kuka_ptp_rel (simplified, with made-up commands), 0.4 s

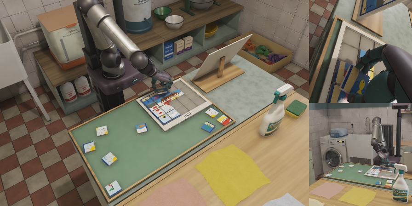R joints 63 12 70 118 27 48 -86, 395 111 71, -2 -5 -100, 26 96 -5, 45, tips 15 16 124, 23 76 126, 6 76 125, -10 43 56, -22 41 51. Torso joints 511. Base. Camera 1216 -446 950, -60 37 -70, 57 82 -5

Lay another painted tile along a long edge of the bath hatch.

PTP_REL {A1 -14.62, A2 6.59, A3 -3.58, A4 -1.96, A5 -8.29, A6 -3.34, A7 4.46}
GRIP(30.4)
